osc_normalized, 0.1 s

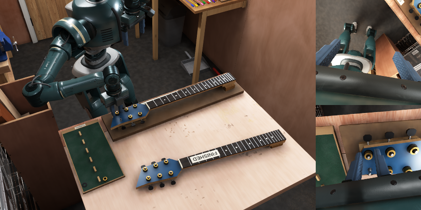R 369 -311 1033, 0 1 -100, 36 93 1, 25. L 284 -52 1245, 0 0 -100, 0 -100 0, 110. Base. Camera 1033 -986 2036, -38 58 -72, 83 56 0

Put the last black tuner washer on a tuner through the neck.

[0.001, -0.007, 0.022, 0.000, 0.000, 0.000, 0.55, 0.000, 0.000, 0.000, 0.000, 0.000, 0.000, -1.00, 0.000, 0.000, 0.000]
